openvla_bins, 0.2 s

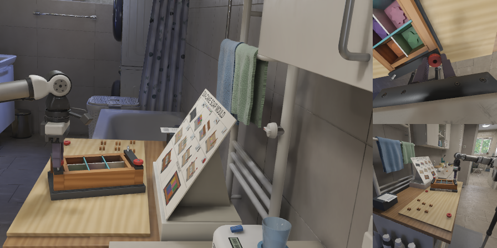R -366 106 1196, -7 97 25, 10 26 -96, 29. Camera 552, 7 -97 -25

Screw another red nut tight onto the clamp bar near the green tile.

128 132 129 128 128 128 0
